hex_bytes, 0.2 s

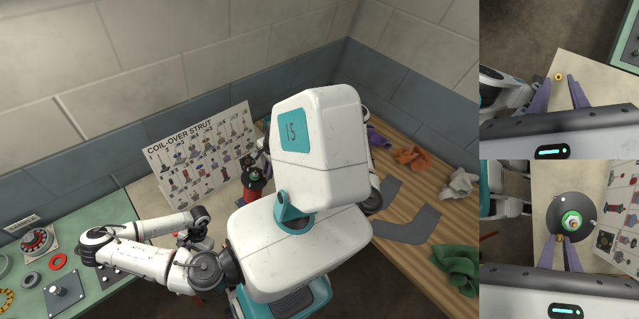R 130 830 556, 1 100 1, -51 0 86, 18. L -166 1015 248, -18 90 -39, -90 0 43, 38. Base. Camera 1856, 2 80 61, 100 -2 0

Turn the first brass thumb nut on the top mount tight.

80C7DB80180A7F5D66EDC800800800800800800B3B800800800
